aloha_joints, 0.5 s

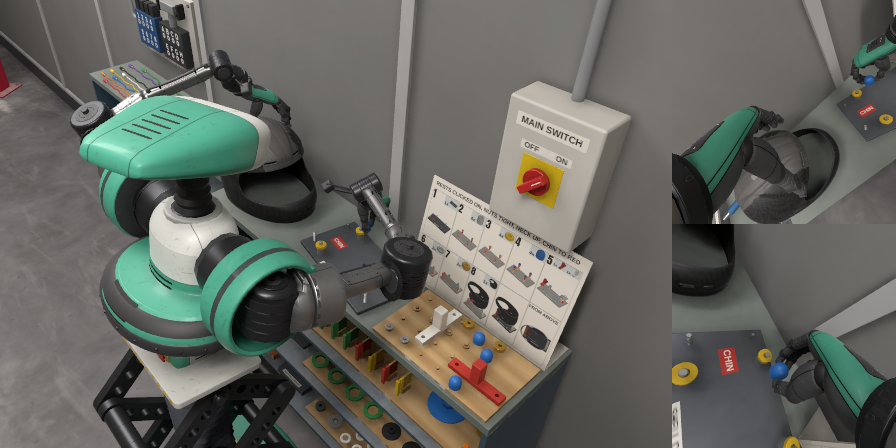R joints 86 13 -91 78 57 -54 39, 574 95 94, -1 -1 -100, 82 57 -1, 20, tips 15 28 124, 24 64 125, 7 62 125, -10 43 56, -22 42 51. L joints 93 91 -65 115 89 -73 15, 464 379 311, -1 1 -100, -99 16 1, 96, tips 15 12 123, 21 -106 124, 4 -106 125, -13 -107 122, -28 -104 102. Torso joints 234. Base. Camera -300 -809 1095, 50 60 -62, 76 -65 0
[1.616, 1.592, -1.132, 2.003, 1.549, -1.270, 0.270, 1.00, 0.015, 0.012, 0.123, 0.021, -0.106, 0.124, 0.004, -0.106, 0.125, -0.013, -0.107, 0.122, -0.028, -0.104, 0.102, 1.493, 0.229, -1.580, 1.353, 0.995, -0.937, 0.672, 0.20, 0.015, 0.028, 0.124, 0.024, 0.064, 0.125, 0.007, 0.062, 0.125, -0.010, 0.043, 0.056, -0.022, 0.042, 0.051, 0.234, 0.000, 0.000, 0.000]

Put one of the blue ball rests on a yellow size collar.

[1.617, 1.592, -1.131, 2.003, 1.551, -1.272, 0.270, 1.00, 0.015, 0.012, 0.123, 0.021, -0.106, 0.124, 0.004, -0.106, 0.125, -0.013, -0.107, 0.122, -0.028, -0.104, 0.102, 1.473, 0.078, -1.571, 1.133, 1.054, -0.873, 0.528, 0.05, 0.017, 0.046, 0.119, 0.022, 0.053, 0.122, 0.006, 0.055, 0.122, -0.011, 0.043, 0.056, -0.022, 0.042, 0.051, 0.233, 0.000, 0.000, 0.000]
